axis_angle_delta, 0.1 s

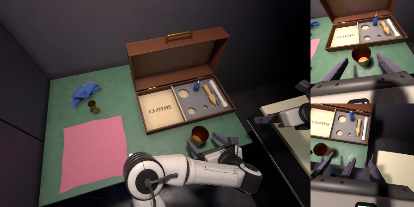R 518 -158 1021, 37 9 -93, 24 -97 0, 50. L 478 72 916, 69 19 -70, 26 -97 0, 113. Base. Camera 253 280 1584, 53 -1 -85, -3 -100 -1

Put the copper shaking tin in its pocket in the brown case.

right position: 0.0 0.0 0.0
left position: 2.0 0.4 -2.7; rotation: -0.50 -0.80 -0.33 0.1
